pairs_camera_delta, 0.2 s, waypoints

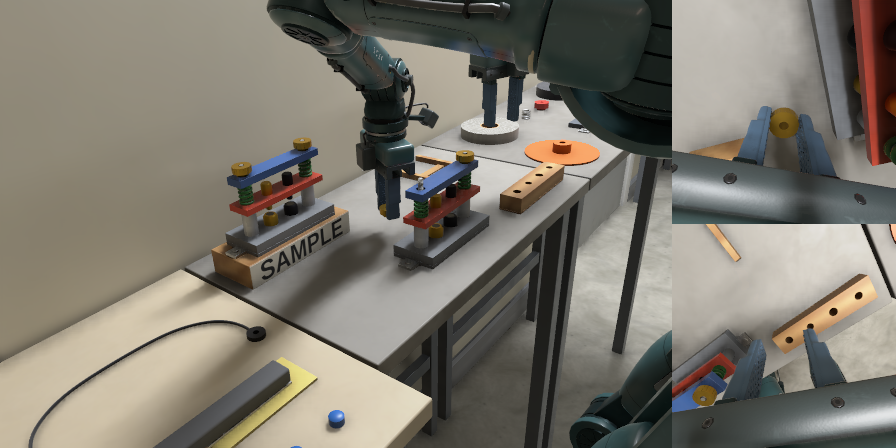R 286 -186 999, 7 89 45, 90 -26 35, 39. L 86 -27 945, 8 89 46, 31 41 -85, 27. Base. Camera 456, -7 -89 -45

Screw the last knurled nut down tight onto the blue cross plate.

R: position x=+0 y=+0 z=+0 | L: position x=+1 y=-37 z=-28 rotation rx=-0.2 ry=+0.0 rz=-0.1 grip=-26 | base forward=+0 left=+0 turn_left=+0.0
